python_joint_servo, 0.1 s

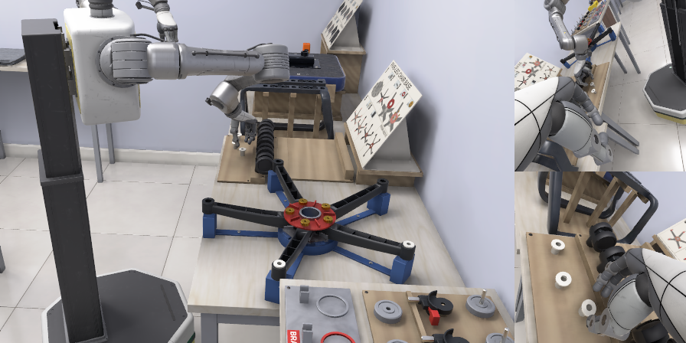R joints 86 20 -98 97 -139 61 -85, 528 102 846, 0 0 -100, 94 35 0, 37, tips 14 24 134, 26 77 135, 7 77 135, -11 43 71. L joints 78 119 -89 104 145 -77 -90, 365 580 1092, 0 0 -100, -17 99 0, 4, tips 17 -36 122, 19 -66 124, 7 -47 80, -11 -43 71. Torso joints 761. Base. Camera -117 -1516 1620, 36 81 -46, 92 -38 4
right.servo_j([1.497, 0.348, -1.714, 1.697, -2.420, 1.071, -1.490])
right.gripper.move(0.037)
right.move_thumb(0.014, 0.024, 0.134)
right.move_index(0.026, 0.077, 0.135)
right.move_middle(0.007, 0.077, 0.135)
right.move_ring(-0.011, 0.043, 0.071)
left.servo_j([1.366, 2.084, -1.549, 1.810, 2.533, -1.337, -1.572])
left.gripper.move(0.004)
left.move_thumb(0.017, -0.036, 0.122)
left.move_index(0.019, -0.066, 0.124)
left.move_middle(0.007, -0.047, 0.080)
left.move_ring(-0.011, -0.043, 0.071)
torso.move(0.761)
base.move(0.000, 0.000, 0.000)

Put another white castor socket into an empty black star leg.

right.servo_j([1.472, 0.334, -1.728, 1.675, -2.449, 1.060, -1.481])
right.move_index(0.026, 0.078, 0.135)
right.move_middle(0.007, 0.078, 0.135)
left.move_index(0.018, -0.065, 0.124)
